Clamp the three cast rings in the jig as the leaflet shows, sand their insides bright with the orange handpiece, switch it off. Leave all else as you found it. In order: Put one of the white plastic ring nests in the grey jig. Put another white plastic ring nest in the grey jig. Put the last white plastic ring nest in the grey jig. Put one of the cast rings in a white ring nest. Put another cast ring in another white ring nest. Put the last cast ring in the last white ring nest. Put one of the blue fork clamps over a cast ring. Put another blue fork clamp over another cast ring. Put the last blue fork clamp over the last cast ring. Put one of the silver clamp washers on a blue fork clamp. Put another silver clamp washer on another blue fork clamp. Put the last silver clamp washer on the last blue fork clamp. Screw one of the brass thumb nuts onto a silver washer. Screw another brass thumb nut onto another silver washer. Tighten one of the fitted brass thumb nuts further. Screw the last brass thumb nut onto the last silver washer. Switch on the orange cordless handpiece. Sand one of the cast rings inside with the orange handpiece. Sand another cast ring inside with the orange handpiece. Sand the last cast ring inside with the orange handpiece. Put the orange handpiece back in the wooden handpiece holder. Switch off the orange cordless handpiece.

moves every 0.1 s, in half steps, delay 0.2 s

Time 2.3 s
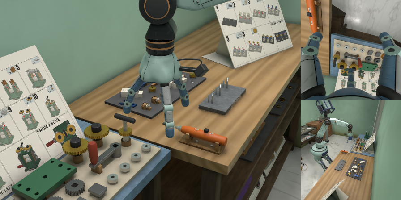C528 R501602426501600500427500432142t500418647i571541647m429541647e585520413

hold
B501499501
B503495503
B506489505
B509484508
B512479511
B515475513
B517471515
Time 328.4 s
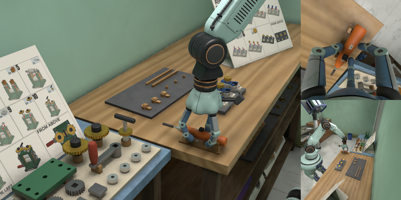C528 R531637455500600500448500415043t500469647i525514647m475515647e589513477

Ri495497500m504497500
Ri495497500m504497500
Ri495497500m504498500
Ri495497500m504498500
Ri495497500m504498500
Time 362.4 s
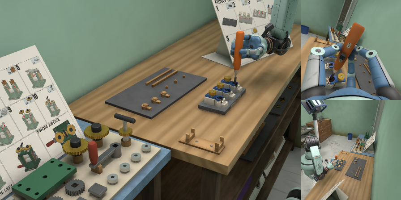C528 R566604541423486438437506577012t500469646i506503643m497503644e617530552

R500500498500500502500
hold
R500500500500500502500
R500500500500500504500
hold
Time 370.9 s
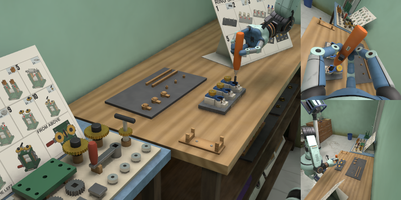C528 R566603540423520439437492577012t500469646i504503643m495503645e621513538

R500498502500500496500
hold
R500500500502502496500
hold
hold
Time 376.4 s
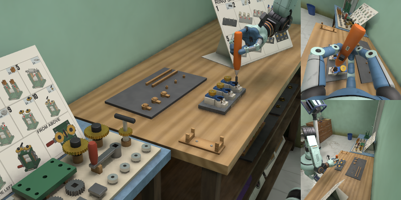C528 R565604540425522438438508578012t500469646i505503643m496503645e621514539

R500500502498502498500
R500500502496502500500
hold
hold
R502500500498500498500
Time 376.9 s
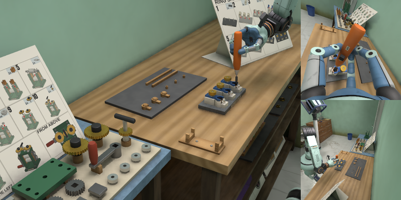C528 R565604540424521438438509578012t500469646i505503643m496503645e621514539

hold
hold
hold
hold
hold
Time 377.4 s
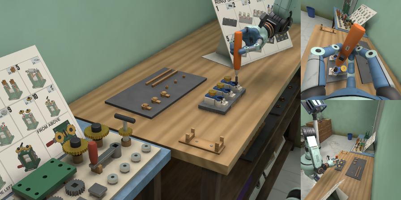C528 R565604540424519438438510578012t500469646i505503643m496504645e621514540

hold
hold
hold
hold
R500498500498500500500
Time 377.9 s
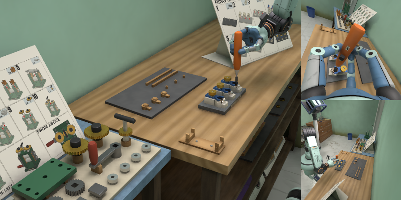C528 R565604540424519438438510578012t500469646i505503643m496504645e621514540

hold
R500500500496500500500
hold
hold
R502500500496500500500
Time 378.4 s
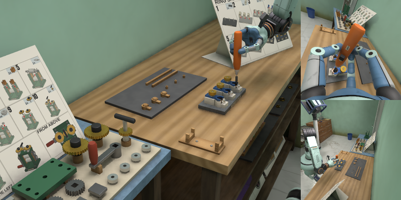C528 R565604540424518438438510578012t500469646i505503643m496504645e620515540

hold
hold
R500500500498500500500
R500500500496500500500
R502500500496500500500
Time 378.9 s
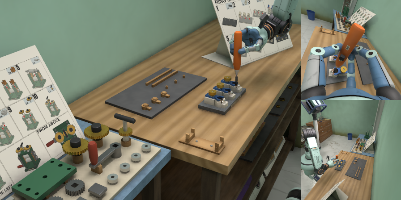C528 R565604541424516437438511578012t500469646i506503643m497504645e620516541

R502500500496500500500
R502500500496500500500
R500500500496500502500
R500500500496500502500
R502500500496500500500
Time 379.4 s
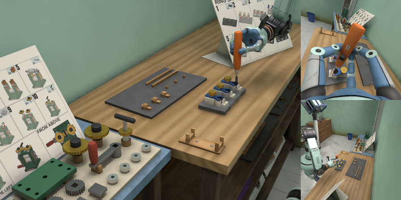C528 R565604541424513437438513578012t500469646i506503643m497504644e620517543

R502500500496500500500
R502500500496500502500
R500500500496500502500
R500502500496502502500
R500502498496502502500
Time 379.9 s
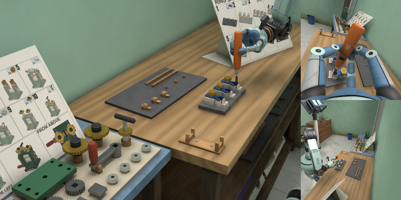C528 R565604541423510437438513577012t500469646i506503643m497504644e620519544

R502500498496500502500
R502500500496500502500
R502500500499500510500
R502498498506500515500
R502498498511500511500
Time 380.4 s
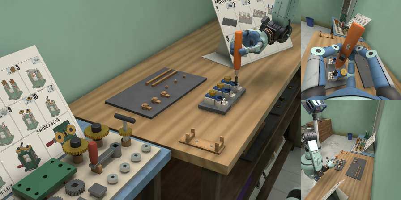C528 R566604541423506437438513577012t500469646i506503643m497504644e619521546

R502492498515500505500
R502474498510500501500
R497460494
R488466479
R476480462
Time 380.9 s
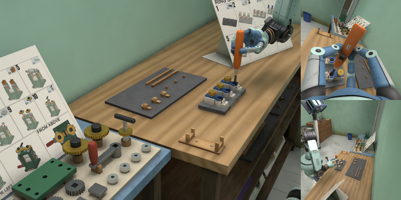C528 R566602540422505437437501578012t500469646i505503643m496503645e620519544

R469494449
R466504445
R473510457
R483512474
R493508489
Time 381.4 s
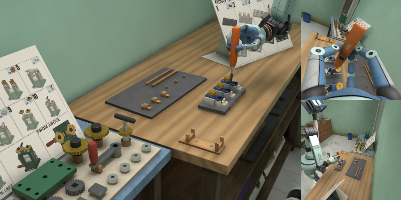C528 R560597530422505437437501578012t500469646i505503643m496503645e617514536

hold
R500500500
hold
hold
hold
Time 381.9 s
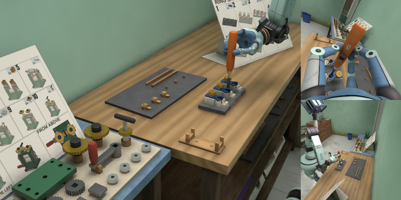C528 R557599526422505437437501578012t500469646i505503643m496503645e615514536

hold
hold
hold
hold
hold
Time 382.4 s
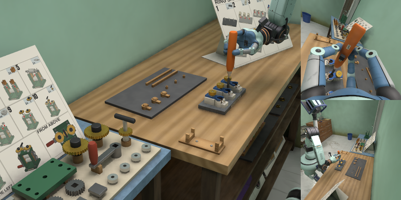C528 R557599526422505437437501578012t500469646i505503643m496503645e615514536

hold
hold
hold
hold
hold
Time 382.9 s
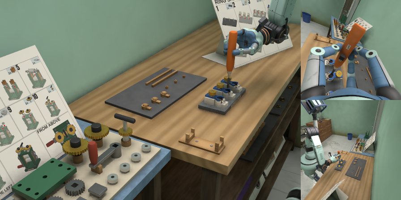C528 R557599526422505437437501578012t500469646i505503643m496503645e615514536

hold
hold
hold
hold
hold
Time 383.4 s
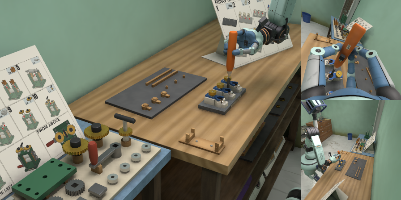C528 R557599526422505437437501578012t500469646i505503643m496503645e615514536

hold
hold
hold
R500502500
R500506502500500498500
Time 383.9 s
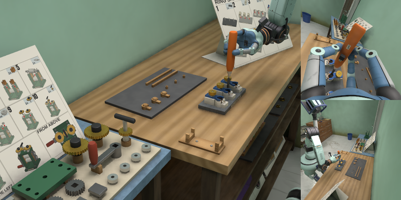C528 R557599526422505437437501578012t500469646i505503643m496503645e615514536

R500516502
R500524502500502498500
R500522502493502493500
R500514502487500489500
R498506502487500489500
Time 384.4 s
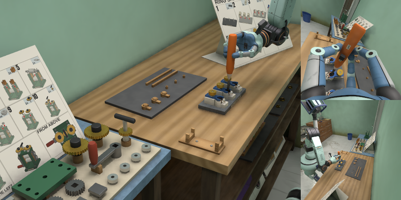C528 R557602527422506438438502578012t500469646i505503643m496503645e614516538

R498502500489500489500
hold
R500500498499500494500
R500500500502500496500
R500498500502500496500
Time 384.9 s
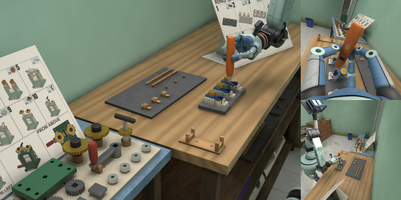C528 R557604527422507437438514578012t500469646i506503643m497504644e613518539

R500498500502500496500
R502498498504498496500
hold
R500500498502500496500
R500500500502500496500
